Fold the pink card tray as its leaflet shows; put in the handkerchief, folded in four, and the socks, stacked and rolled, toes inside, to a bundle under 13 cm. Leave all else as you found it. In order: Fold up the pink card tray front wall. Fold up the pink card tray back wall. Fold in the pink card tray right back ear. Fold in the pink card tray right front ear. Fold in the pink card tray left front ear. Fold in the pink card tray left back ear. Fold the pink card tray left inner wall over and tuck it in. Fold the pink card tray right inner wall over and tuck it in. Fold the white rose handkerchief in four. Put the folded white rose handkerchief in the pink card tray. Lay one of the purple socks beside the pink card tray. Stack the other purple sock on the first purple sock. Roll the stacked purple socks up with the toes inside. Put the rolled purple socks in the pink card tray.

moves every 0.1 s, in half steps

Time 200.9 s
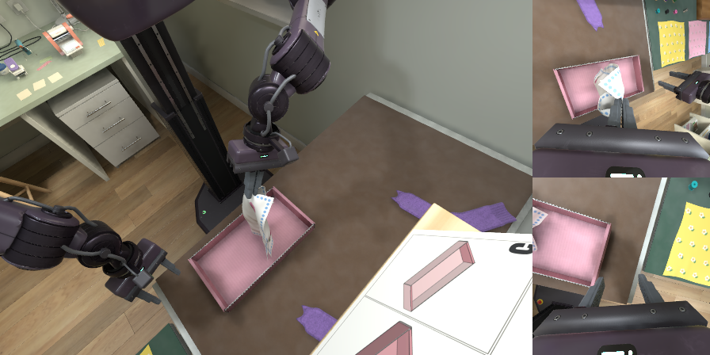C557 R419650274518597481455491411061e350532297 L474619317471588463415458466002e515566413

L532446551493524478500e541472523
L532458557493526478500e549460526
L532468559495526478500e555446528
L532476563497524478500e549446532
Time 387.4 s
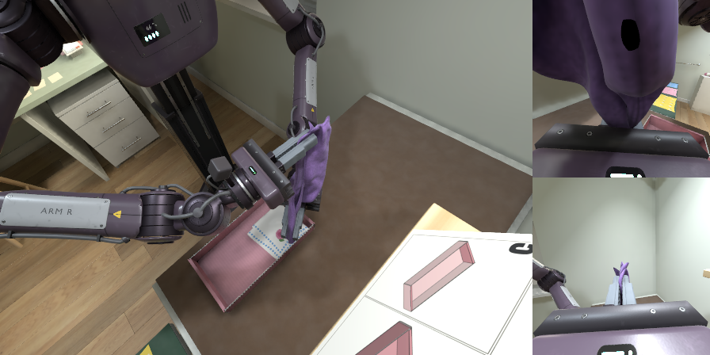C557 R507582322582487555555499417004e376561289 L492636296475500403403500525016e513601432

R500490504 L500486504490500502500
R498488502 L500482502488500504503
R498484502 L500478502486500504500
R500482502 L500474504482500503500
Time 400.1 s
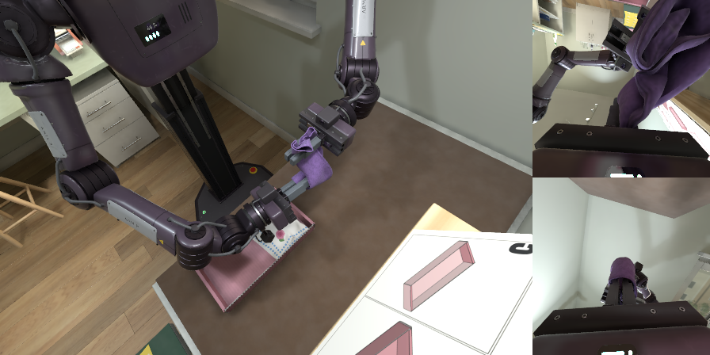C557 R507622325583494556449535579004e385605322 L496600323426500433567506426004e543551432

R500508492502502500500e518502503 L492520506482500487500
R500504496e516500503 L492516504486500490500
R498504498502500500500e514500500 L494510504492500494500
hold
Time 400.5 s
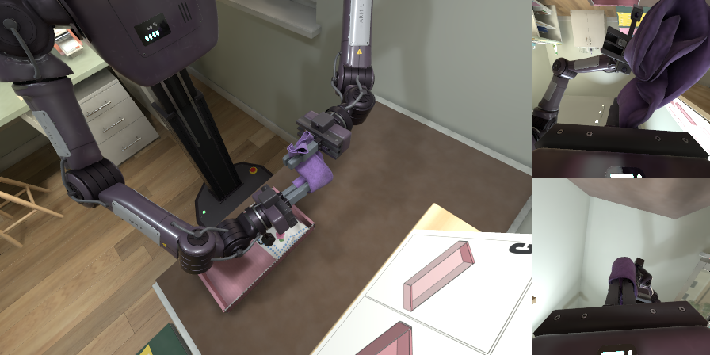C557 R508624324583494555450534579004e387605323 L495604323426498433567494426004e542553431

L498500502498500498500
hold
L498498502500500500500
hold
hold
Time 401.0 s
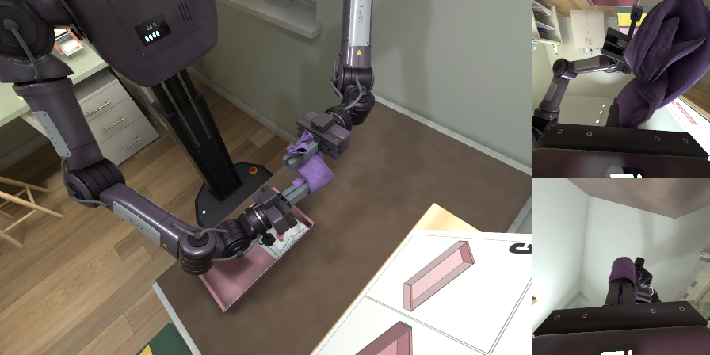C557 R508624324583494555450534579004e387606323 L495604323426498433567493426004e542553431

R498498498
hold
hold
hold
L496500504496500498500
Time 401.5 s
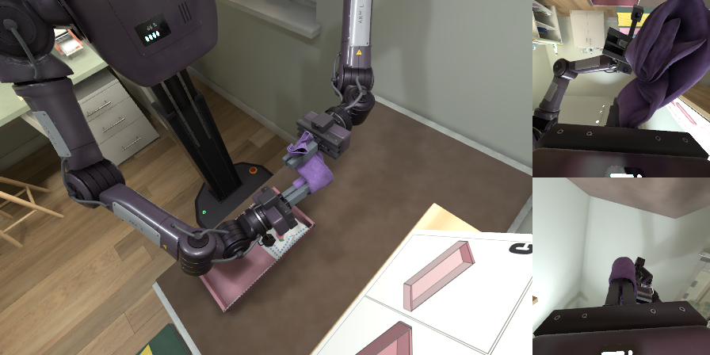C557 R508624323583494555450534579004e387605323 L495604323426498433567493426004e542553431

L492502508494500494500
L490506512492500492500
L490508514490500492500e500508508
L487512518490500492500e498514510
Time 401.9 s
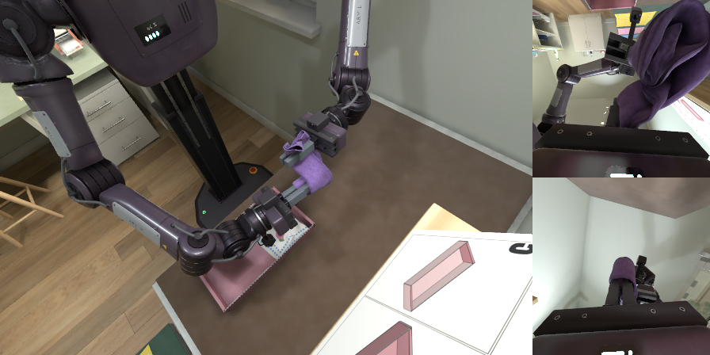C557 R508624323583494555450534579004e387605323 L493606326426498433567485427004e542554432

L487514518488500490500e500510510
L487516518488500488500e498510504
L487516516486500488500e498512504
L490520514486500488500e496518504
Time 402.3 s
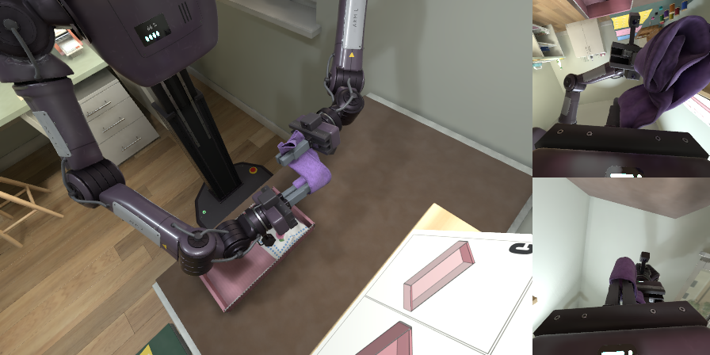C557 R508624324583494555450534579004e387605323 L491610329426498433565472429004e542556434

L492522512488498490500
L494520510490498490500
L494518506490500492500
L494512504492500494500
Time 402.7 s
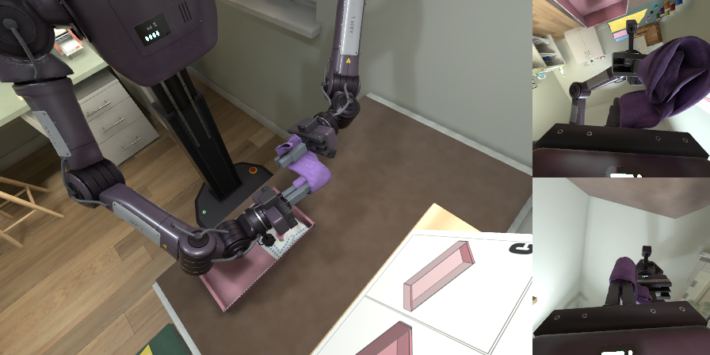C557 R508624324583494555450534579004e387605323 L490615331426498433563462432004e541559434

L496510504494500494500
hold
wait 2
L498498502500500500540
L498498502500500500540
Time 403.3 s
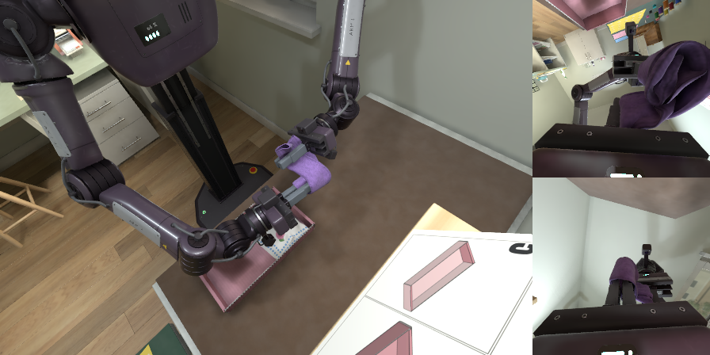C557 R508624324583494555450534579004e387605323 L490616331426498433562459433004e541559434

L498500502500500500540
L498500502500500500540
L498498500500500500540
L498498500500500500540
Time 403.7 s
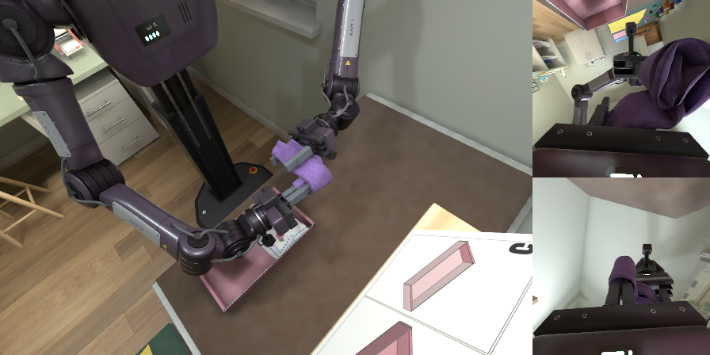C557 R508624323583494555450534579004e387605323 L490616331426498433562460432042e541560433

L496498502500500500540
L496498502500500500540
L498498502500500500529
hold
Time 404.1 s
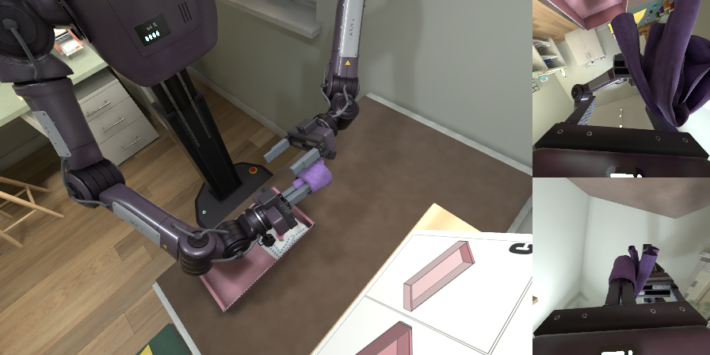C557 R508624323583494555450534579004e387605323 L489616331426498433562460432090e541560434

hold
hold
hold
hold
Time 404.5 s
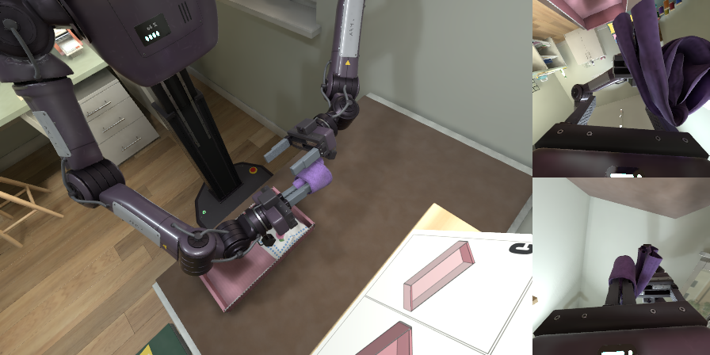C557 R508624324583494555450534579004e387605323 L489616331426498433562460432090e541560434

hold
L496496504
L494494506502500502500
L494490510504500502500
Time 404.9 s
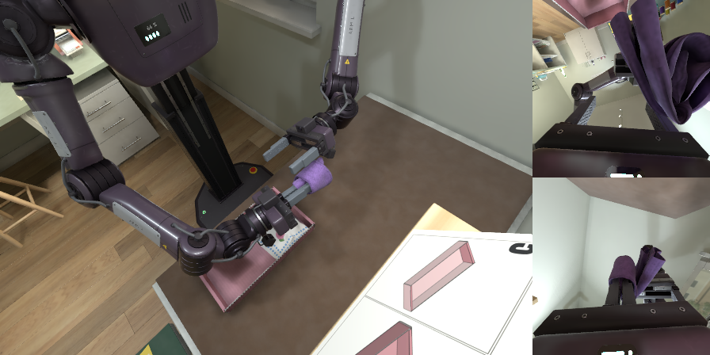C557 R508624323583494555450534579004e387605323 L489615332426498433562461432090e541559434

L492488512506500504500
L490486514506500506500
L490488512506498500500e501494520
L496494506506494492500e503486522
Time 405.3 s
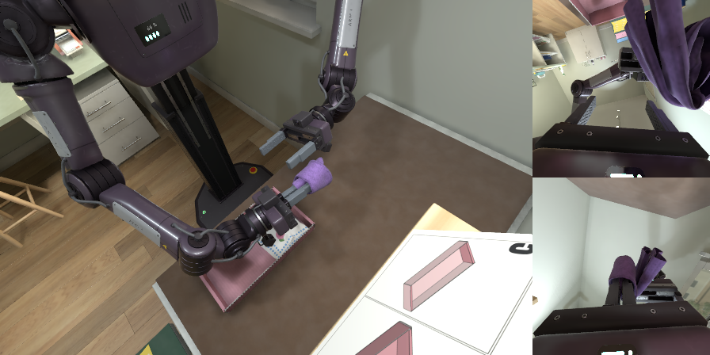C557 R508624324583494555450534579004e387605323 L487613334427500432564465431090e542557438

L498498504507492484500
L498498502507488478500e503476526
L498496502509486476500
L500496504509488476500
